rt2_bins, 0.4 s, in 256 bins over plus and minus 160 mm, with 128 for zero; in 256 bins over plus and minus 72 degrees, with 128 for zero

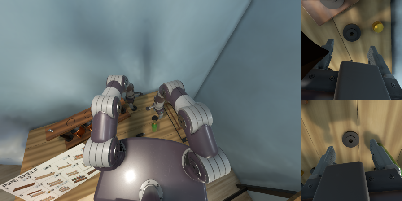R 442 -13 102, 0 -1 -100, -85 -53 1, 78. L 525 223 103, 0 0 -100, 100 -4 0, 78. Base. Camera 14 8 970, 54 5 -84, 9 -100 0

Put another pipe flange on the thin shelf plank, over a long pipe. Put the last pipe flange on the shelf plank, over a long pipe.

0 125 139 123 128 128 131 42 128 128 123 128 128 129 44 128 128 128
